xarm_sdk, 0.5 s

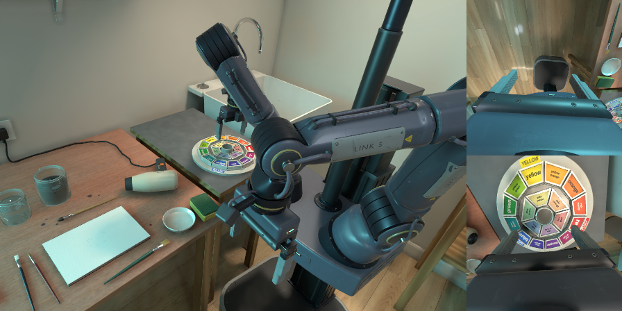R 28 -461 121, 0 -7 -100, -100 2 -1, 110. L 428 127 278, 0 0 -100, 0 -100 0, 110. Base. Camera 715 363 720, -55 -63 -55, -79 60 10
right.set_servo_cartesian([27.6, -461.0, 121.2, -179.7, -3.9, -91.1])
right.set_gripper_position(850)
left.set_servo_cartesian([427.6, 126.5, 278.4, -179.9, 0.1, 0.0])
left.set_gripper_position(850)
base.move(0.0, 0.0, 0.0)

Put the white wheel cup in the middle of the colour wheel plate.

right.set_servo_cartesian([27.8, -461.1, 175.2, -179.8, -3.7, -91.1])
left.set_servo_cartesian([427.4, 126.3, 278.5, -180.0, 0.0, 0.0])
